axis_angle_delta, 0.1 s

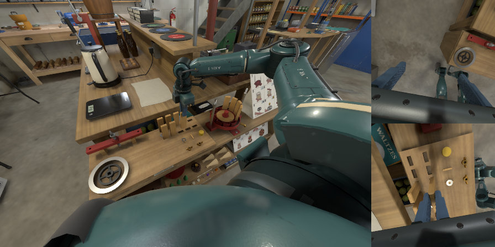R 466 -295 164, 1 0 -100, -99 12 -1, 11. L 483 332 408, 0 0 -100, 0 -100 0, 110. Base. Head -35 46. Camera 95 -46 555, 56 -40 -72, -58 -82 0

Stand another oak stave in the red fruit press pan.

right position: -2.7 -3.4 1.2; rotation: -0.09 0.96 -0.27 0.2; gripper: 0.0
left position: 0.0 0.0 0.0
base: 0.0 0.0 0.0
